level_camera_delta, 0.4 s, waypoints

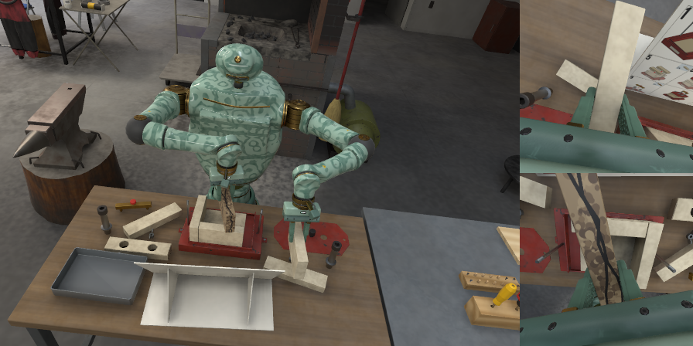R -31 868 917, 1 100 0, -97 1 -24, 32. L 215 876 756, 2 95 -30, -100 1 -4, 32. Base. Camera 1108, 7 63 77, 99 -10 0

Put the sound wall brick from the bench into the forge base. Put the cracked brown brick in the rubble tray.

R357507436499450501490 L416449619497506500468 B500500500
